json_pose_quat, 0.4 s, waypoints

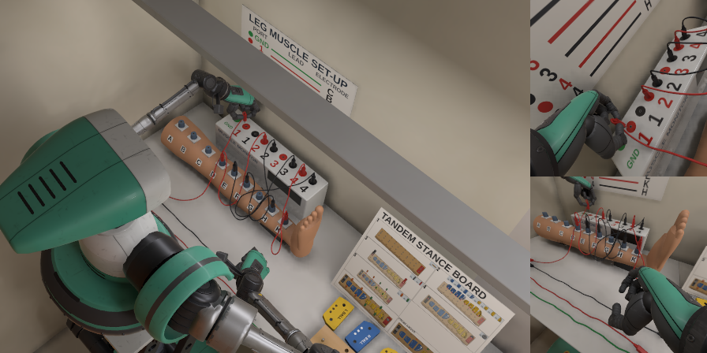R 279 -79 937, -7 50 -86, 99 14 0, 11, tips 17 28 106, 17 66 108, 6 44 74, -10 40 66, -22 39 60. L 633 268 989, 10 -6 -99, -86 49 -12, 1, tips 18 -35 106, 19 -56 109, 7 -45 63, -10 -43 56, -22 -42 51. Base. Camera -258 -614 2420, 44 38 -81, 71 -70 6
{"right": {"position": [0.279, -0.079, 0.937], "rotation": [0.197, -0.633, -0.729, -0.171], "gripper": 0.011, "thumb": [0.017, 0.028, 0.106], "index": [0.017, 0.066, 0.108], "middle": [0.006, 0.044, 0.074], "ring": [-0.010, 0.040, 0.066], "little": [-0.022, 0.039, 0.060]}, "left": {"position": [0.633, 0.268, 0.989], "rotation": [0.030, -0.502, 0.863, -0.051], "gripper": 0.001, "thumb": [0.018, -0.035, 0.106], "index": [0.019, -0.056, 0.109], "middle": [0.007, -0.045, 0.063], "ring": [-0.010, -0.043, 0.056], "little": [-0.022, -0.042, 0.051]}, "base": [0.000, 0.000, 0.000]}

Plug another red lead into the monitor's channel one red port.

{"right": {"gripper": 0.012, "thumb": [0.018, 0.028, 0.106], "index": [0.018, 0.066, 0.108], "middle": [0.006, 0.043, 0.074], "little": [-0.021, 0.039, 0.060]}, "left": {"position": [0.634, 0.266, 0.983], "rotation": [0.035, -0.503, 0.862, -0.049], "gripper": 0.000, "thumb": [0.021, -0.057, 0.092], "index": [0.023, -0.034, 0.093], "ring": [-0.010, -0.044, 0.056], "little": [-0.021, -0.041, 0.052]}}
